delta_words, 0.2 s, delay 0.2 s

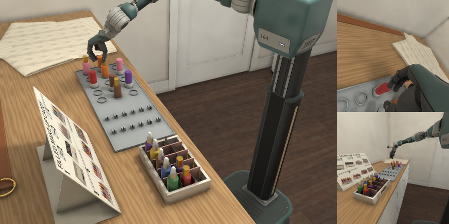R -291 741 1370, 1 100 1, -92 0 39, 26, tips 15 27 124, 24 67 125, 6 68 125, -10 40 66, -21 39 60. Base. Camera 913, 1 60 80, 100 -2 0

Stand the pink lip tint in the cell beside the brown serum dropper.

R left 59 down 1 away 90 tipaway 0 open 1t500500500i500499500m500500500r500500500l500500500 B500500500
